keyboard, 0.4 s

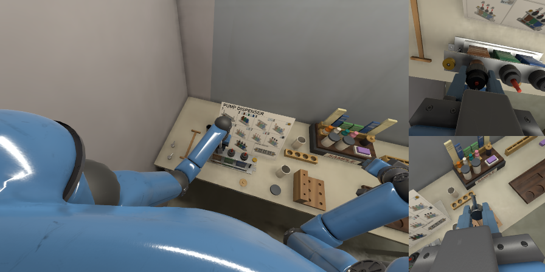R 596 530 201, 48 71 52, 73 0 -68, 23. L 84 788 414, 0 100 2, 95 0 -31, 40. Base. Head 18 58. Camera 1753, 0 85 53, 100 0 0

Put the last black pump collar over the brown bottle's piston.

R> x9 L> a1 f20 s1 x6
